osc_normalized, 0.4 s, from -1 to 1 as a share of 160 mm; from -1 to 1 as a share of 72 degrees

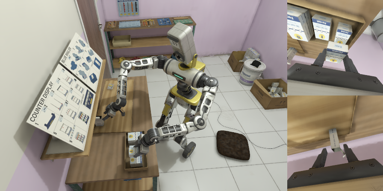R 625 -293 112, 50 -50 -71, 71 71 0, 53. L 667 104 130, 40 -36 -84, 66 75 0, 51. Base. Camera 965 527 1104, -49 -53 -69, -70 71 -4

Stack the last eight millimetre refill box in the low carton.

[-0.003, -0.003, -0.001, 0.000, 0.000, 0.000, 0.03, 0.048, 0.051, -0.159, 0.015, 0.020, -0.003, 0.12, 0.000, 0.000, 0.000]
